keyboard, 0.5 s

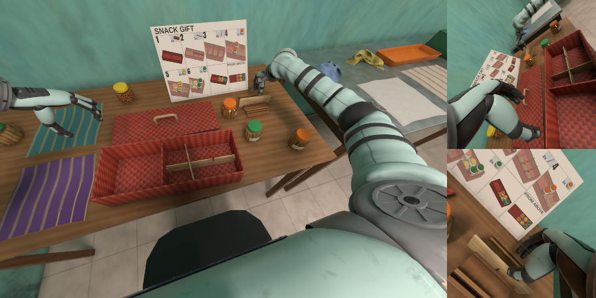R 179 454 593, 0 100 -1, -26 1 97, 26, tips 13 20 104, 18 59 105, 4 59 105. L -324 290 232, 0 100 0, -62 0 -79, 56, tips 13 -5 104, 18 -74 105, 3 -73 105. Base. Head -17 52. Camera 543, 3 86 51, 100 -4 0

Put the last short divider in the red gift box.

R> d1 f14
